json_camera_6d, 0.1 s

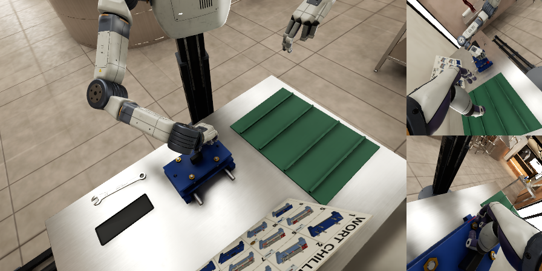R -1 35 786, 11 57 81, 43 -76 48, 13, tips 18 27 106, 17 67 108, 7 44 74, -10 40 66, -21 39 60. L 286 -287 652, 10 57 82, 77 -56 29, 70, tips 15 -5 125, 24 -89 125, 6 -89 125, -10 -40 66, -22 -40 59. Base. Camera 745, -10 -57 -82
{"right": {"position": [-0.001, 0.035, 0.786], "rotation": [-0.896, -0.298, 0.328, 0.430, -0.763, 0.483], "gripper": 0.013, "thumb": [0.018, 0.027, 0.106], "index": [0.017, 0.067, 0.108], "middle": [0.007, 0.044, 0.074], "ring": [-0.010, 0.040, 0.066], "little": [-0.021, 0.039, 0.060]}, "left": {"position": [0.286, -0.287, 0.652], "rotation": [-0.624, -0.601, 0.500, 0.775, -0.561, 0.292], "gripper": 0.070, "thumb": [0.015, -0.005, 0.125], "index": [0.024, -0.089, 0.125], "middle": [0.006, -0.089, 0.125], "ring": [-0.010, -0.040, 0.066], "little": [-0.022, -0.040, 0.059]}, "base": [0.000, 0.000, 0.000]}

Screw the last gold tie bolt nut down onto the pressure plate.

{"right": {"position": [-0.002, 0.035, 0.786], "rotation": [-0.904, -0.289, 0.317, 0.416, -0.768, 0.486], "gripper": 0.013, "thumb": [0.018, 0.027, 0.106], "index": [0.017, 0.067, 0.108], "middle": [0.007, 0.044, 0.074], "ring": [-0.009, 0.041, 0.065], "little": [-0.021, 0.039, 0.060]}, "left": {"position": [0.285, -0.288, 0.652], "rotation": [-0.624, -0.601, 0.500, 0.775, -0.560, 0.293], "gripper": 0.070, "thumb": [0.015, -0.005, 0.125], "index": [0.024, -0.090, 0.125], "middle": [0.006, -0.090, 0.125], "ring": [-0.010, -0.040, 0.066], "little": [-0.022, -0.040, 0.059]}, "base": [0.000, 0.000, 0.000]}
